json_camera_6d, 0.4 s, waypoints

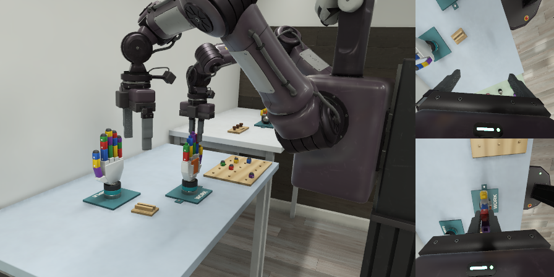R -41 -2 1122, -5 97 24, 91 15 -40, 17. L -169 0 781, -5 97 25, 54 23 -81, 110. Base. Camera 466, 5 -97 -24
{"right": {"position": [-0.041, -0.002, 1.122], "rotation": [0.419, -0.197, 0.886, 0.907, 0.147, -0.396], "gripper": 0.017}, "left": {"position": [-0.169, 0.000, 0.781], "rotation": [0.841, -0.096, 0.533, 0.540, 0.231, -0.810], "gripper": 0.110}, "base": [0.000, 0.000, 0.000]}

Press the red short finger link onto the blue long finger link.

{"right": {"position": [-0.041, -0.002, 1.122], "rotation": [0.419, -0.198, 0.886, 0.907, 0.141, -0.397], "gripper": 0.027}, "left": {"position": [-0.170, 0.000, 0.782], "rotation": [0.841, -0.096, 0.533, 0.540, 0.231, -0.810], "gripper": 0.110}, "base": [0.000, 0.000, 0.000]}
